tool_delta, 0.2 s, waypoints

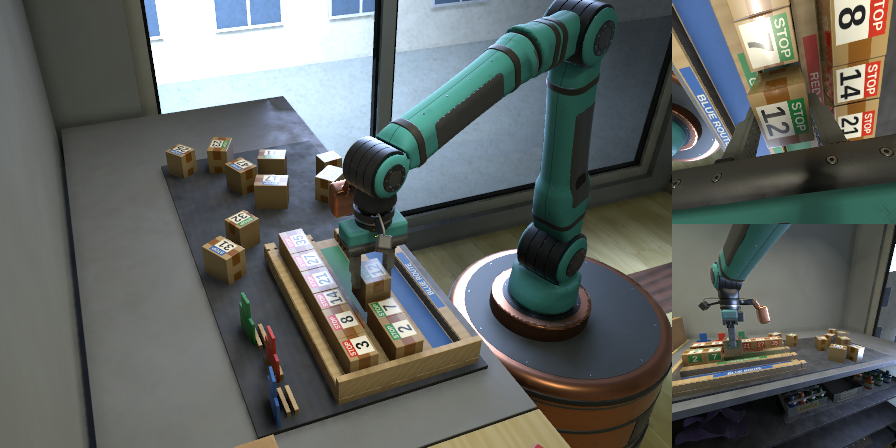R 67 742 925, 1 100 0, -93 1 -37, 49. Camera 852, 0 56 83, 100 0 0

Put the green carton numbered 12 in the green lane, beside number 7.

R500500504500500500497
